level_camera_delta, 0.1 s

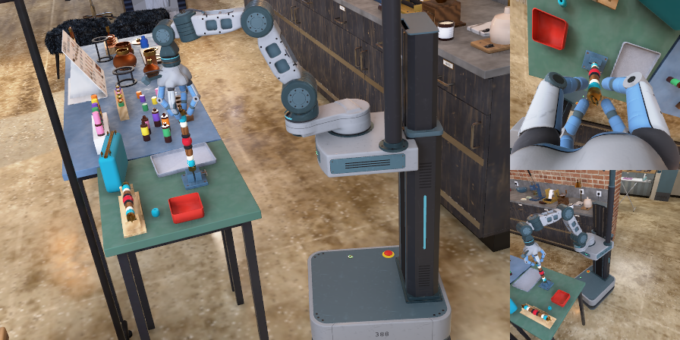R -336 746 1847, 0 100 0, 19 0 98, 40, tips 0 -29 157, 29 0 157, 0 29 158, -29 0 157. Base. Camera 1013, -6 47 88, 99 12 0

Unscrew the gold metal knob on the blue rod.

R500500500500554500501t500500500i500500500m500500500r500500500 B500500500
